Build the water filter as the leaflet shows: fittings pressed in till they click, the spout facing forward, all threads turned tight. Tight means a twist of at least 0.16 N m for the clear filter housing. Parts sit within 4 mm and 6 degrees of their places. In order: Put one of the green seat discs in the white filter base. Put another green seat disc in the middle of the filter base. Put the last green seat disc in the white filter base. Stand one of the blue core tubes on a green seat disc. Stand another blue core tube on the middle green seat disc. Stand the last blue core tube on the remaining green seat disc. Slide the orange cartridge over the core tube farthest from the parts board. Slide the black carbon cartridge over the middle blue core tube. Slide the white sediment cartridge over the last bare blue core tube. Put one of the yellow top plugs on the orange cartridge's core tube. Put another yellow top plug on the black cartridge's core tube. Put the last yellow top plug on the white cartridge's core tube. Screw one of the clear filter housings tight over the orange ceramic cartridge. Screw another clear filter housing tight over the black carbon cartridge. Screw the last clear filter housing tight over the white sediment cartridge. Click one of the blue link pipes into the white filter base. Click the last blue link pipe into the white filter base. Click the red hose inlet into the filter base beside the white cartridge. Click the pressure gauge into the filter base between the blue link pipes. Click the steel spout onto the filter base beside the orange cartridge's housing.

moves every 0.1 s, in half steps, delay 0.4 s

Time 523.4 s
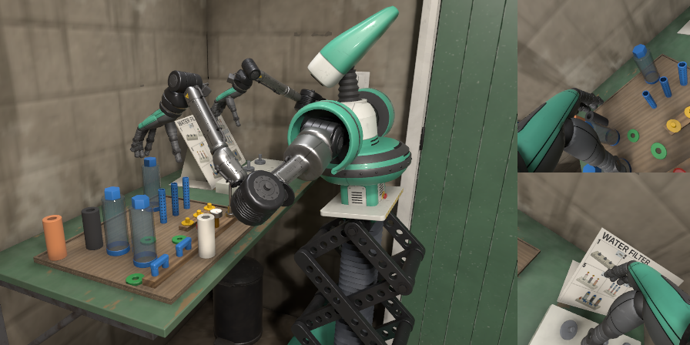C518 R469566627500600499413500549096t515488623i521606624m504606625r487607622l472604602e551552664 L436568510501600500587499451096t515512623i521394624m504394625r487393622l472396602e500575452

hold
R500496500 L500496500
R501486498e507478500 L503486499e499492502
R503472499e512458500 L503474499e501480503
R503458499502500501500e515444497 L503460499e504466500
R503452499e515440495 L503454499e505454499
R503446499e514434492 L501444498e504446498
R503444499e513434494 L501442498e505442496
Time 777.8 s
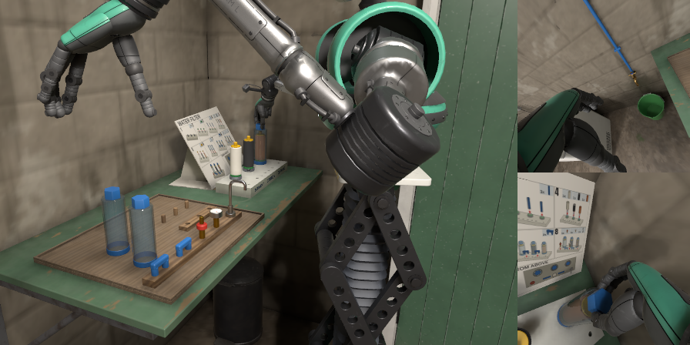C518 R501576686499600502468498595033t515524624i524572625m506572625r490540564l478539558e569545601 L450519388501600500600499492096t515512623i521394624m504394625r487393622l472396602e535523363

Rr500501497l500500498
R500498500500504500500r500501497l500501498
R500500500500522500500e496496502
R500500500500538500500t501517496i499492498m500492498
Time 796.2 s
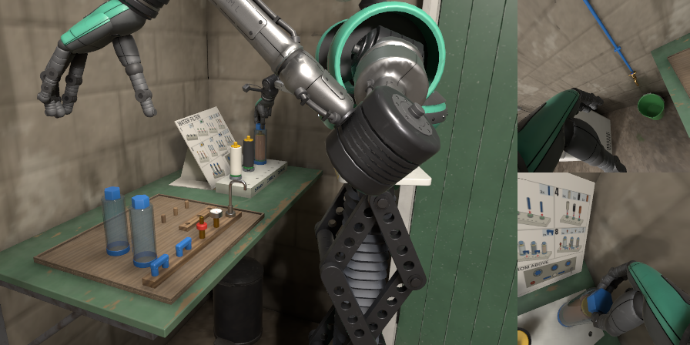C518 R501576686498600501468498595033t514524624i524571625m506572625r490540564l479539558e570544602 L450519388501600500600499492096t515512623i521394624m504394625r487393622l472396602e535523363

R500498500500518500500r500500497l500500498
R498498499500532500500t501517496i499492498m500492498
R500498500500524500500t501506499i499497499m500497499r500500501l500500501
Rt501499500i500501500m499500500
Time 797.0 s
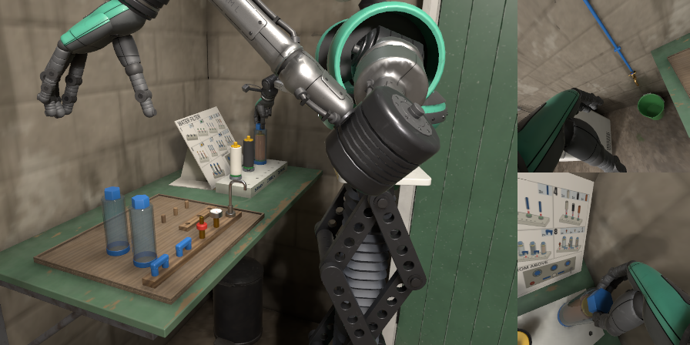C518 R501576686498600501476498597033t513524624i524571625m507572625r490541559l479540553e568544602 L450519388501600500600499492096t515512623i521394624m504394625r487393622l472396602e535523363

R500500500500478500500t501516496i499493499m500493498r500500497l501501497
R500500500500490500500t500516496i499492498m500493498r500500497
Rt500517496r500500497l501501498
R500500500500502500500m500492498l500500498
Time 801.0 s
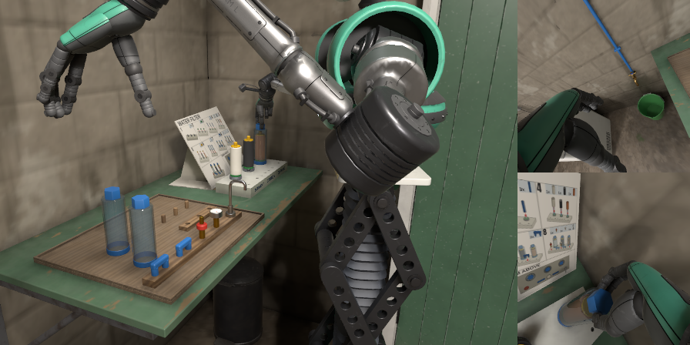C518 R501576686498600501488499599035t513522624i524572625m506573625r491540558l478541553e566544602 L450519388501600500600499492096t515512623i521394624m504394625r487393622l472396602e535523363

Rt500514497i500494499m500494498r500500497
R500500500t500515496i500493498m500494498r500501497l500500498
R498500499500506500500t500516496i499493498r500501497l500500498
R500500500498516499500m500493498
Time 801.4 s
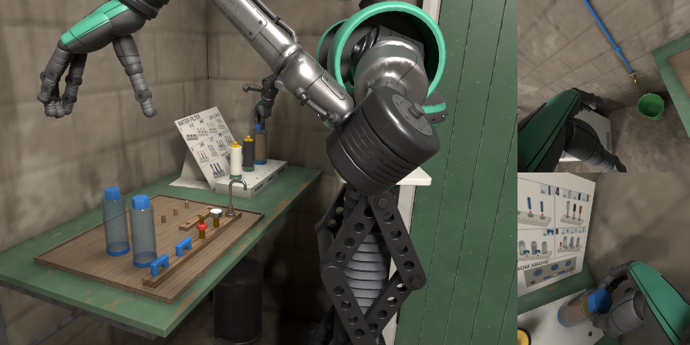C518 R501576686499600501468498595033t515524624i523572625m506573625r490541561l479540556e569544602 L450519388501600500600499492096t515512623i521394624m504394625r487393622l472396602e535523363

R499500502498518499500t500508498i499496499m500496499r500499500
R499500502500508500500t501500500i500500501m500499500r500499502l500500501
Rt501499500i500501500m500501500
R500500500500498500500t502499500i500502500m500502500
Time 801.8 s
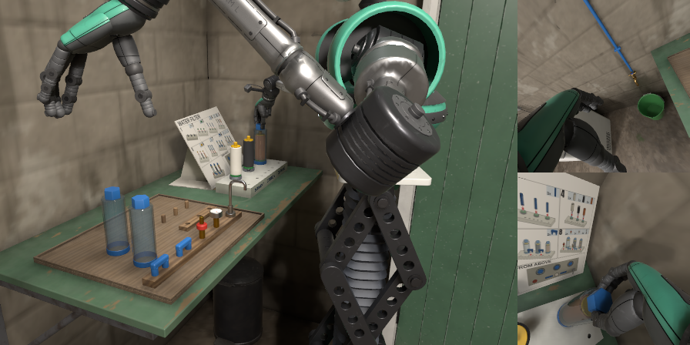C518 R501576686498600502470498595032t514524624i524571625m506572625r490541558l479540553e569544602 L450519388501600500600499492096t515512623i521394624m504394625r487393622l472396602e535523363

R500500500500490500500t501506499i500498499m500497499r500500507l501499506
R500500500500474500500t501512498i499494499m500494499r500500504l501499503
R500500500500472500500t502517497i499491499m500491498r500501500l500501500
R500500500500484500500r500500497l501500497
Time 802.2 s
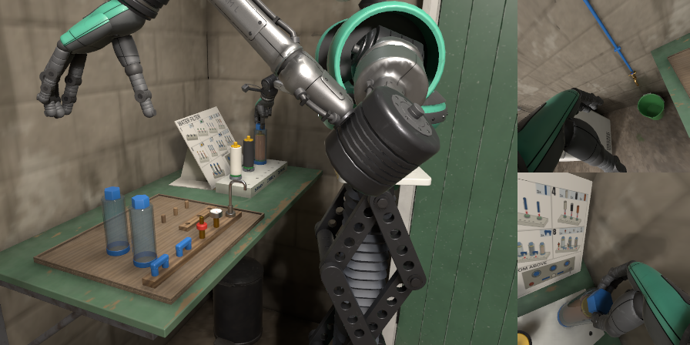C518 R501576686498600502476498597035t514522624i524572625m506573625r490540559l478540554e568544602 L450519388501600500600499492096t515512623i521394624m504394625r487393622l472396602e535523363

Rt501516496r500500497l501501498
R500500500t501517496r500500497l501501498
R500500500500510500500i499491498l500500498
R500500500500528500500m499492498r500501497l500500498
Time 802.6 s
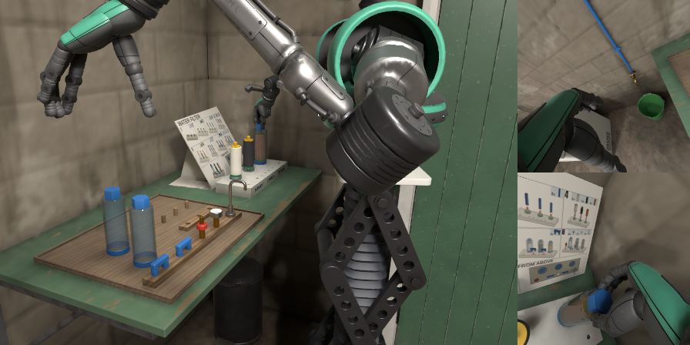C518 R501576686499600501462498592033t515524624i523571625m507572625r490541562l479540556e570544602 L450519388501600500600499492096t515512623i521394624m504394625r487393622l472396602e535523363

R500500500500530500500t500509498i500496499m500496499r500500499l500500499e494496503
Rt501500500i500501500m500499500r500500502l500500501
R500500500500502500500t501499500m500501500r500500502
Rt501498500i500502500m500501500
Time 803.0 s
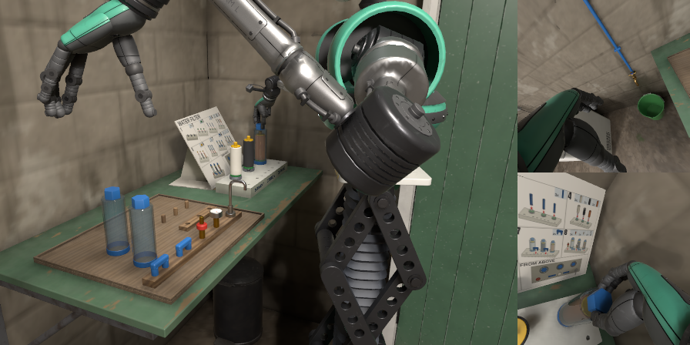C518 R501576686498600501466498594032t515524624i524571625m507572625r490541559l479540553e569544602 L450519388501600500600499492096t515512623i521394624m504394625r487393622l472396602e535523363

R500500500500490500500t501507499i500496499m500497499r500500506l500499505
R500500500500476500500t501515497i499493499m500493498r500500503l500499503
R500500500500472500500t502521495i499489498m499489497r499501499l500501500
Rr500500497l501501498
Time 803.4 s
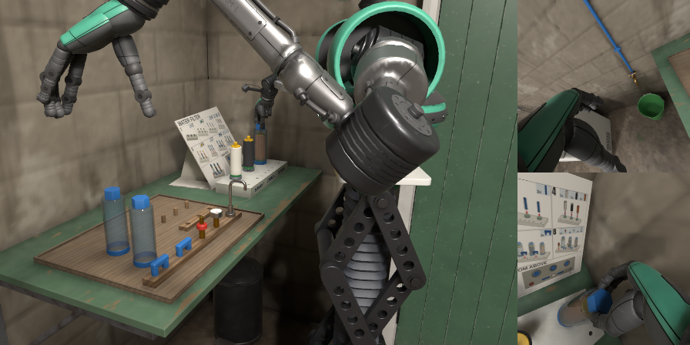C518 R501576686498600502475498597035t514522624i524572625m507573625r490541560l479540554e569543602 L450519388501600500600499492096t515512623i521394624m504394625r487393622l472396602e535523363

R500500500500494500500t501520495r500500497l501501498
Rt501521494r500501497l501501498
R500500500500510500500r500501497
R500500500500528500500i499489497l500500498
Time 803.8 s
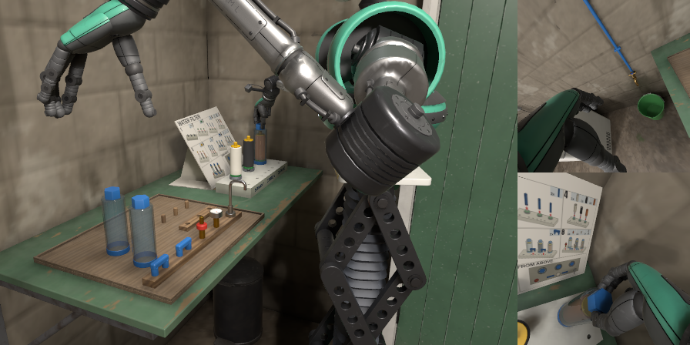C518 R501577686498600501462498592032t515524624i524571625m506571625r490541561l478540556e570543602 L450519388501600500600499492096t515512623i521394624m504394625r487393622l472396602e535523363

R500500500500530500500t501511498i499495499m500495499r500500499l500500499
Rt501500500i499500500m500499500r500499501l500500501
Rt501499500i500501500m500501500
Rt501498500i500502500m500501500
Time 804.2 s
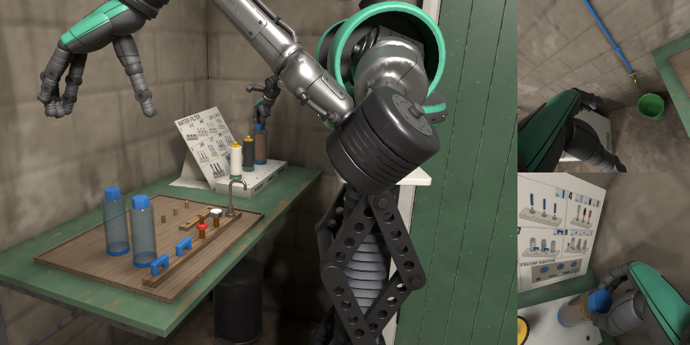C518 R501577686498600501465498594032t515524624i524571625m506572625r490542558l479541553e569544602 L450519388501600500600499492096t515512623i521394624m504394625r487393622l472396602e535523363

R502500501500490500500t501509499i500496500m500496499r500499506l500498505
R500500500500474500500t501517497i499492499m500492498r499500504l500498503
R500500500500472500500t502524494i499488498m500489497r499501500l500500499
R500500500500484500500t501522494r500500497l501501498
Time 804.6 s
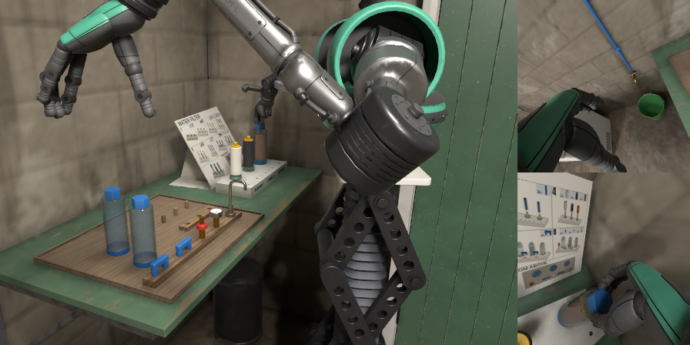C518 R501577686498600502476498597035t515522624i523572625m506573625r491541559l479541554e569544602 L450519388501600500600499492096t515512623i521394624m504394625r487393622l472396602e535523363

Rt501522493i499488497m500489497r500500497l501501498
Rr500501497l501501498
R500498500500510500500r500501497
R500498500500528500500
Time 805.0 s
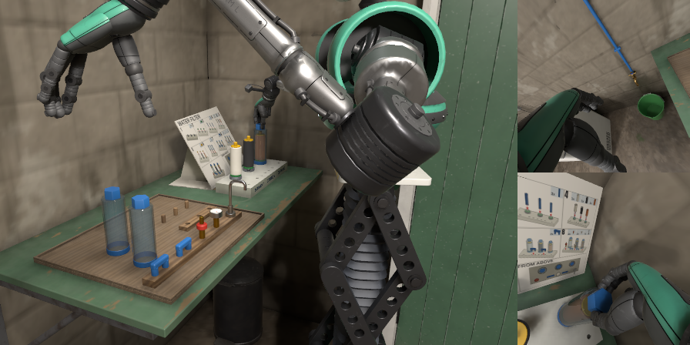C518 R501577686498600501462498592032t516525625i523572626m506571625r490541562l478540556e570543602 L450519388501600500600499492096t515512623i521394624m504394625r487393622l472396602e535523363

R500500500500530500500t500511498i500494499m500495499r500500499
Rt501500500i500501500m500499500r500499502l500499501
R500498500500502500500t501499500m500501500
Rt501499500i499502500m500501500r500500501
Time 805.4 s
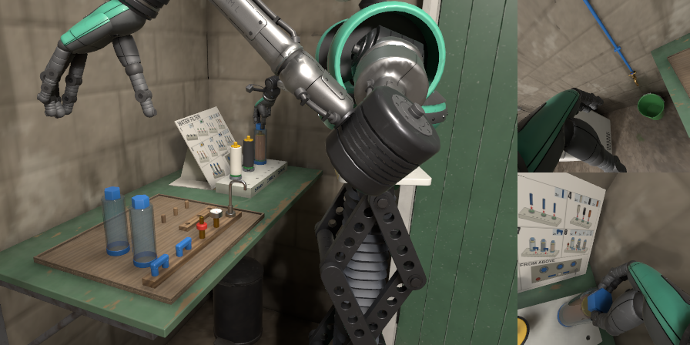C518 R501577686498600501466498594032t515525624i524571625m507571625r490541558l479541553e569544602 L450519388501600500600499492096t515512623i521394624m504394625r487393622l472396602e535523363

R500500500500490500500t501509498i500495499m499495498r500500506l500499505
R500500500500474500500t501518496i499491498m499491497r500500503l500499503
R500500500500472500500t502524493i499488497m499488496r499501500l500500499
R500498500500484500500t501523494m500489497r500500497l501501498
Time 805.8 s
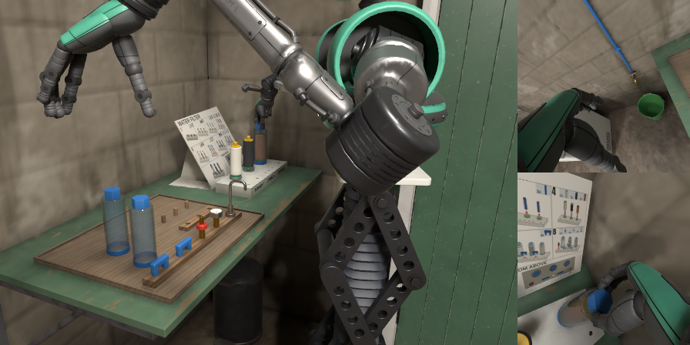C518 R501576686498600502475498597035t515522624i524573625m507573626r490540560l479540554e569544602 L450519388501600500600499492096t515512623i521394624m504394625r487393622l472396602e535523363

Rr500500497l501501498
Rr500501497l501501498
R500498500500510500500i499489498r500501497
R500500500500528500500
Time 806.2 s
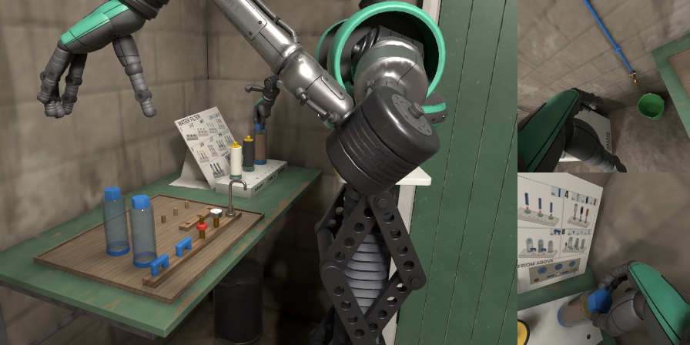C518 R501577686499600501462498592032t515524624i523571625m506571625r490541562l478540556e570544602 L450519388501600500600499492096t515512623i521394624m504394625r487393622l472396602e535523363

R500500500500530500500t501512497i499494499m500495498r500500499
Rt501500500i500501500m500499500r500499501l500500501
R500500500500502500500t501499500m500501500
Rt501499500i500502500m500501500
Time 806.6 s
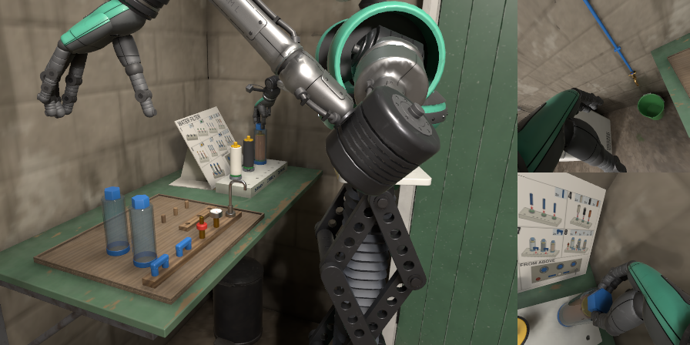C518 R501577686499600501463498593032t515524624i524571625m507571625r490541559l479541553e570544602 L450519388501600500600499492096t515512623i521394624m504394625r487393622l472396602e535523363

R502500501500490500500t501509498i500496499m499496499r500500506l500498505
R500500500500476500500t502518496i499492499m499492498r500500504l500499503
R500498500500472500500t502524494i499488498m499489497r499501500l501500500
Rr500500497
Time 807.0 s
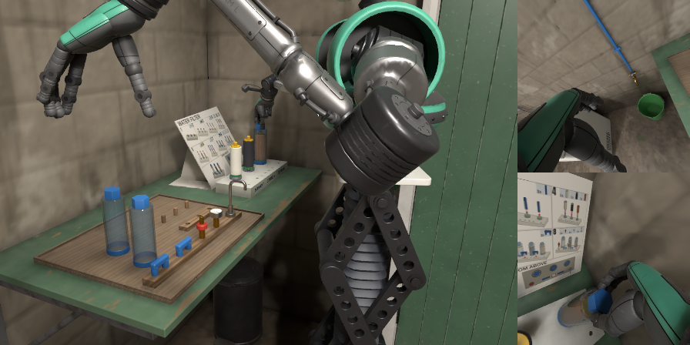C518 R501576686498600502475498597035t514522624i524572625m507573625r490541559l479541554e568544602 L450519388501600500600499492096t515512623i521394624m504394625r487393622l472396602e535523363

Rt501522494r500500497
Rr500501497l500500498
Rr500501497l500500498
R500500500500510500500
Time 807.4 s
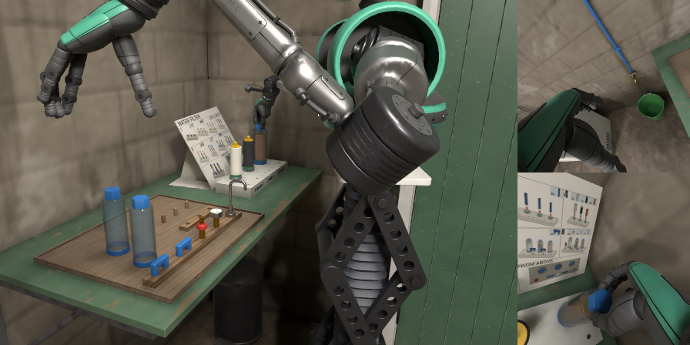C518 R501576686499600501462498592032t515525624i524572625m506571625r490541562l479540556e570544602 L450519388501600500600499492096t515512623i521394624m504394625r487393622l472396602e535523363

R500500500500530500500t500522494r500501498l500501498e494496503
R500498500500534500500t500511498i499495499m500495499r500500499l500500499
Rt501500500i500501500m500499500r500500501l500500501
Rt502499500m500501500
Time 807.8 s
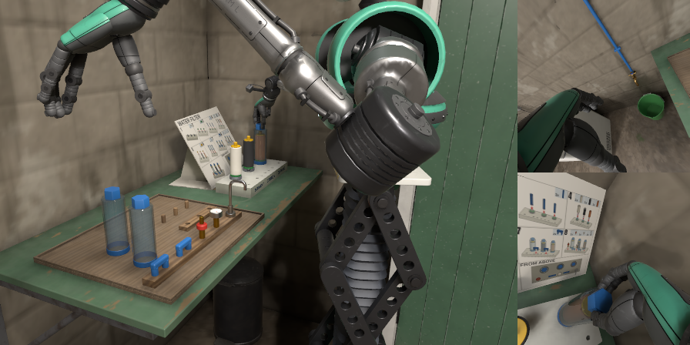C518 R501576686498600501464498593032t515524624i524571625m506571625r490541558l479540553e570544602 L450519388501600500600499492096t515512623i521394624m504394625r487393622l472396602e535523363

R502500501500498500500t502499500i500502500m500501500
R502500501500492500500t501510498i500496499m500496498r500499507l501499506
R500500500500482500500t502518496i499491498m500491497r500499504l501499503
R500500500500482500500t502525494i499488498m499488497r499500500l501500500
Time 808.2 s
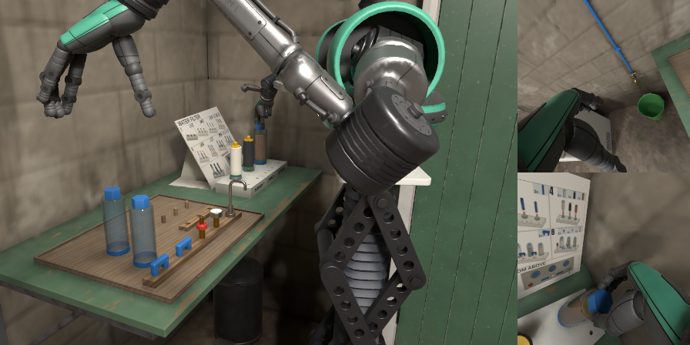C518 R501576686498600502478498598035t514522625i524572625m506572626r490541558l478541553e569543602 L449519388501600500600499492096t515512623i521394624m504394625r487393622l472396602e535523363

R500500500500490500500t502523494
R500500500500496500500
Rr500501497l500500498
R500500500500506500500l500500498
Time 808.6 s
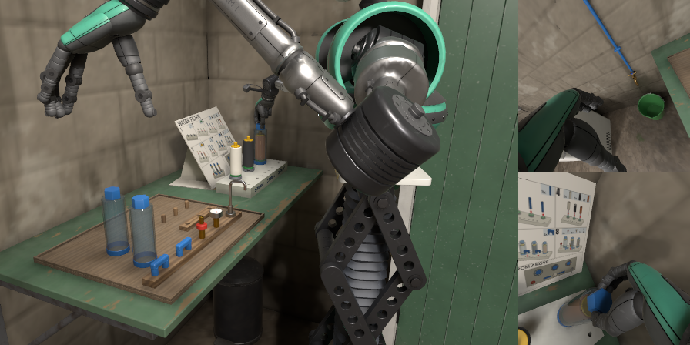C518 R501576686498600501469498595032t515524624i524571625m506571625r490541562l479540557e570543602 L450519388501600500600499492096t515512623i521394624m504394625r487393622l472396602e535523363

R500500500500516500500
R500500500500518500500t500512498i499495499m500495499
R500500500500508500500t501500500i500501500m500499500r500499502l500500501
Rt501499500m500501500
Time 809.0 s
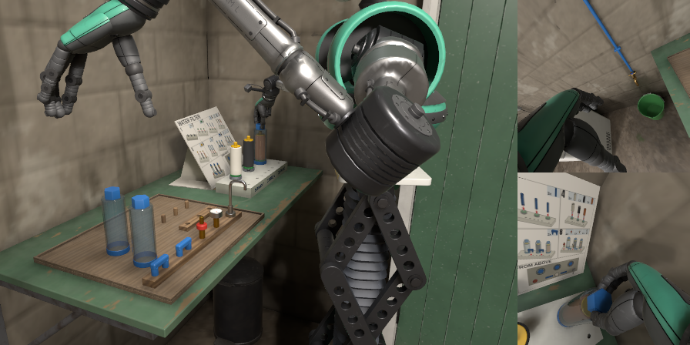C518 R501576686498600502469498595032t515524625i524571625m506571625r490542558l479540554e570543602 L450519388501600500600499492096t515512623i521394624m504394625r487393622l472396602e535523363

Rt501499500i500502500m500502500r500500501
R500500500500490500500t500510498i500495499m500495498r500499506l501499505
R500500500500474500500t501519496i499491498m500491497r500500503l501499503
R500500500500472500500t501525493i499487497m500487496r500501500l501500500
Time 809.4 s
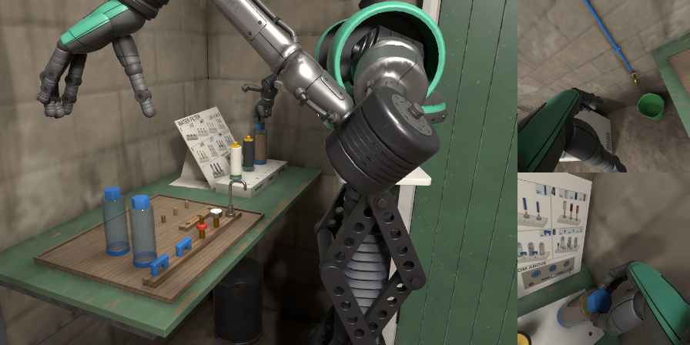C518 R501576686498600502476498597035t515522625i524572626m506572626r490541559l478540554e569544602 L450519388501600500600499492096t515512623i521394624m504394625r487393622l472396602e535523363

R500500500500484500500m500489497r500500497
Rr500500497
Rr500500497l500500498
R500498500500510500500l500500498
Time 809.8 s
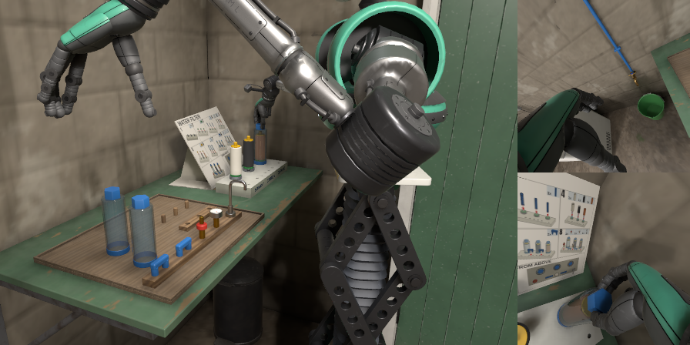C518 R501577686498600502463498593032t515524625i524572625m506571625r490541563l479539557e570543602 L450519388501600500600499492096t515512623i521394624m504394625r487393622l472396602e535523363

R500500500500528500500
R500500500500530500500t501512497i499494499m500494498
Rt501500500i500501500m500499500r500500501l500500501
R500500500500502500500t501499500m500501500
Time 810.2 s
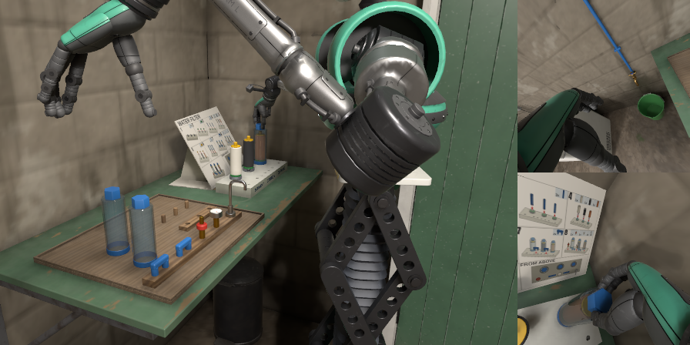C518 R501576686498600502463498593032t515524624i524571625m506571625r490541559l479540554e570543602 L450519388501600500600499492096t515512623i521394624m504394625r487393622l472396602e535523363

Rt501499500i500502500m500501500
R500500500500490500500t501509499i499496500m500496499r500499506l501499505
R500500500500474500500t502518496i499491499m499491498r500500503l501500503
R500498500500472500500t502524493i499488497m499488496r499501500l500501499
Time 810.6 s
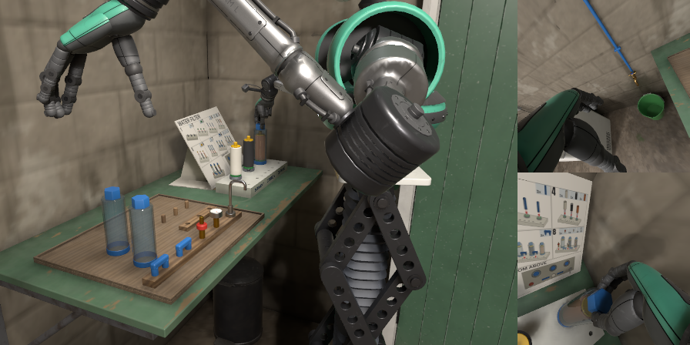C518 R501576686498600502476498597034t514523625i524572625m507572626r490541559l479540554e569544602 L450519388501600500600499492096t515512623i521394624m504394625r487393622l472396602e535523363

R502498501500484500500r500500497l500500498
Ri499488497r500500497l500500498
R500498500r500501497l501501498
R500498500500510500500t500523494m500490497r500501497l501501498
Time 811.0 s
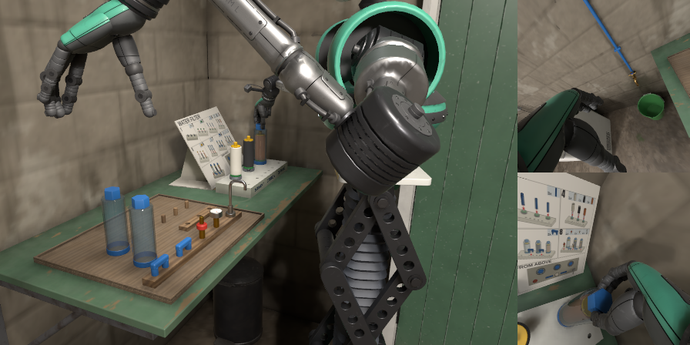C518 R501576686498600502463498593032t515524624i524572626m506571625r490541562l479540557e570544602 L450519388501600500600499492096t515512623i521394624m504394625r487393622l472396602e535523363

R500498500500528500500
R500498500500530500500t500512498i499494499m500495499r500500499
Rt501500500i500501500m499500500r500500501l500499501
R500500500500502500500t502499500m499500500
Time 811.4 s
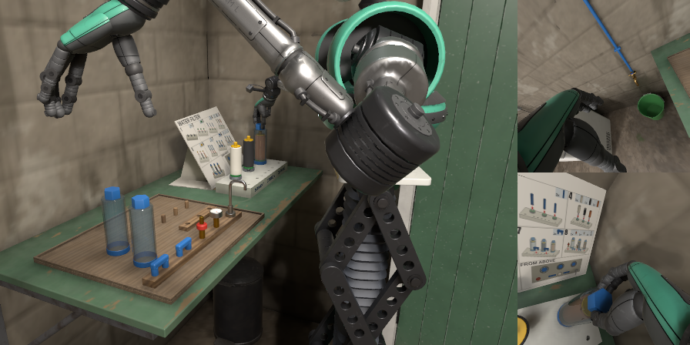C518 R501577686498600502463498593032t515525624i524571625m506571625r490541559l479541553e570544602 L450519388501600500600499492096t515512623i521394624m504394625r487393622l472396602e535523363

Rt502499500i500502500m500501500
R502500501500490500500t501511498i499496500m500496499r500499506l500499505
R502500501500476500500t501519496i498491499m500492498r500499504l500500503
R500500500500472500500t501525493i498488498m500488496r499501500l500501500
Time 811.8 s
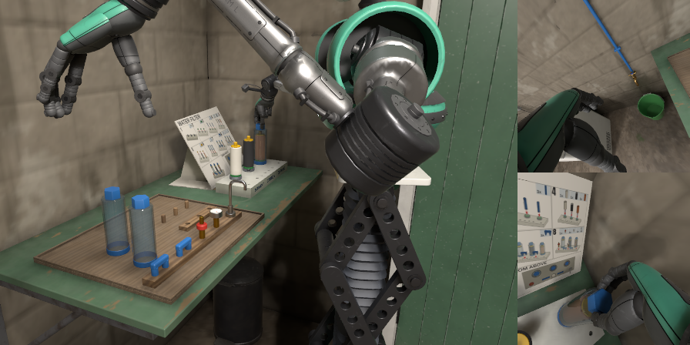C518 R501576686498600502476498597035t514522625i524573625m506572626r490541559l479540554e568544602 L449519388501600500600499492096t515512623i521394624m504394625r487393622l472396602e535523363

Rr500500497l501501498
R500500500500494500500r500500497l501501498
Ri499489497r500501497l501501498
R500498500500510500500t500523493r500501497l500500498
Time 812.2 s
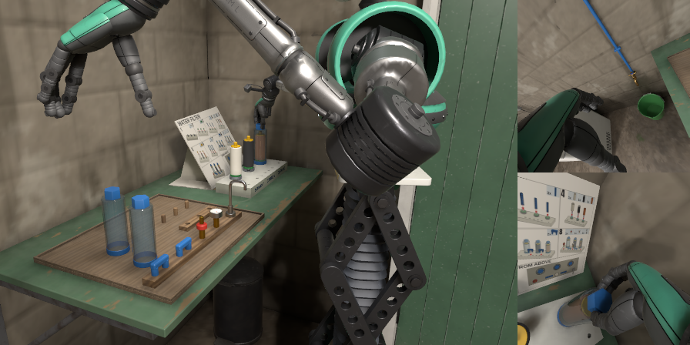C518 R501576686499600501463498593032t515524625i524572626m506571625r490541563l478540557e570544602 L450519388501600500600499492096t515512623i521394624m504394625r487393622l472396602e535523363

R500500500500528500500e494496503
R499498502500530500500t500512497i499494499m500495498r500499500
Rt502500500i500501500m500499500r500499502l500500501
Rt502499500i500502500m500501500
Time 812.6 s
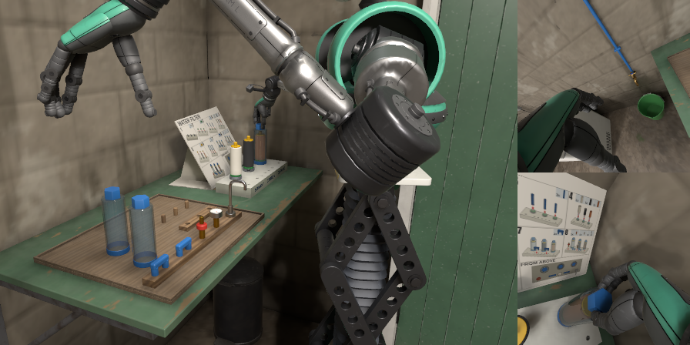C518 R501576686498600501463498593032t515525625i524572625m506571625r490542559l479541554e570544602 L450519388501600500600499492096t515512623i521394624m504394625r487393622l472396602e535523363

Rt502499500i500502500m500501500r500500501
R501500498500490500500t501510498i499496499m500496499r500500506l501499505
R501500498500474500500t502518496i499491499m499492498r500500503l501499503
R500500500500472500500t502524494i499488498m499489497r499501499l500500499
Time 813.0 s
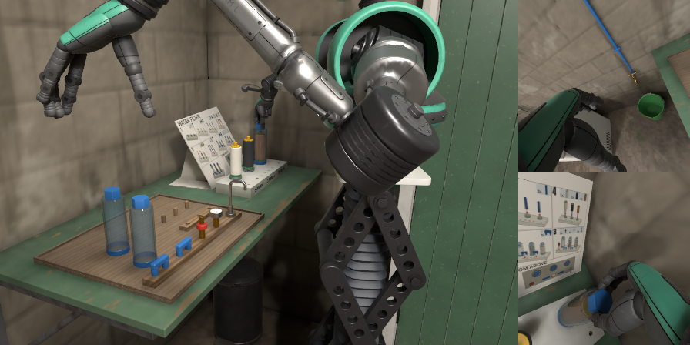C518 R501576686499600502476498597035t514522625i524572625m507572625r490541559l478540554e569543603 L450519388501600500600499492096t515512623i521394624m504394625r487393622l472396602e535523363

R502500501500484500500r500500497l500500498
R500500500r500500497l500500498
Rr500501497l501501498
R500500500500510500500r500501497
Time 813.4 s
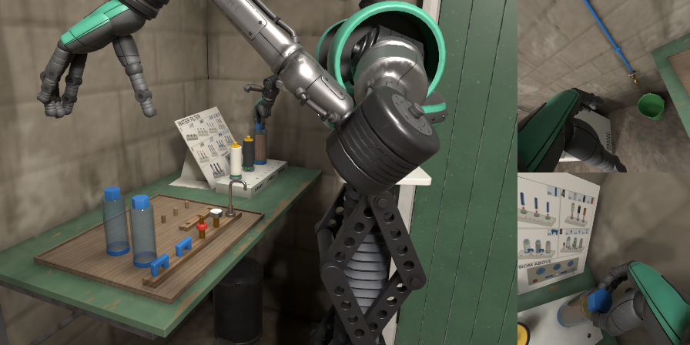C518 R501576686499600502463498593032t515524624i523572625m506571625r490541562l479540557e570543602 L450519388501600500600499492096t515512623i521394624m504394625r487393622l472396602e535523363

R500500500500528500500
R500500500500530500500t501511498i499495499m500495499r500499500
Rt501500500i500501500m500499500r500499501l500499501
R500500500500502500500t501499500m500501500
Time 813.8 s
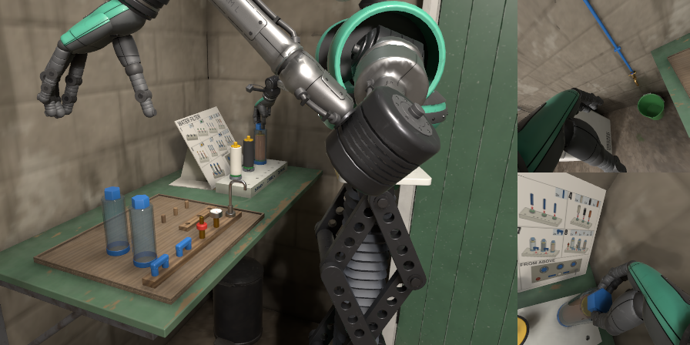C518 R501576686499600502463498593032t515524624i524571625m506571625r490541558l479541553e570543602 L450519388501600500600499492096t515512623i521394624m504394625r487393622l472396602e535523363

Rt501499500i500502500m500501500r500500501
R500500500500490500500t501510498i500496499m500495498r500500506l500499505
R500500500500474500500t501518496i499491499m500491498r499500504l500500503
R500500500500472500500t502525493i499488497m500488496r499501500l500501500
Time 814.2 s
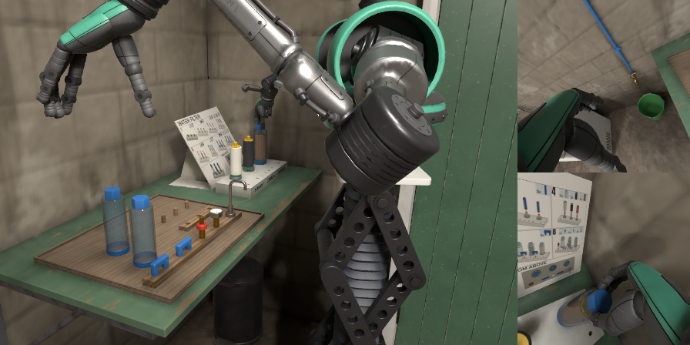C518 R501576686498600502476498597035t514523625i524573625m506572626r491541559l479540554e569543602 L450519388501600500600499492096t515512623i521394624m504394625r487393622l472396602e535523363

Rr500500497l501501498
R500500500500496500500t501523493r500500497l501501498
Ri499489498r500501497l500501498
Rr500501497l500500498
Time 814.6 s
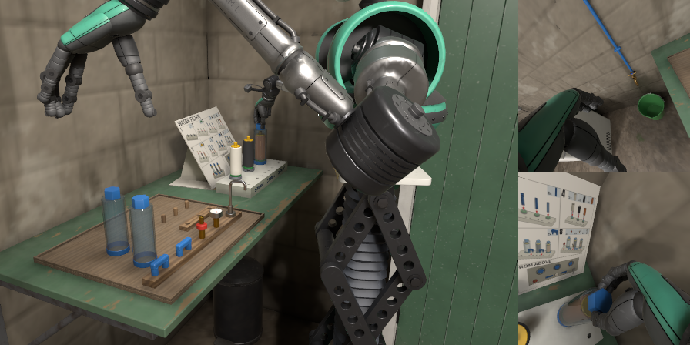C518 R501576686499600502463498593032t515524624i524572625m506571625r490541563l478540557e570543602 L450519388501600500600499492096t515512623i521394624m504394625r487393622l472396602e535523363

R500498500500510500500
R500500500500526500500r500501498l500501498
R499500502500528500500t501511498i499494499m499494499r500500499l500501499
Rt501500500i500501500m500499500r500500501l500500501
Rt501499500m500501500
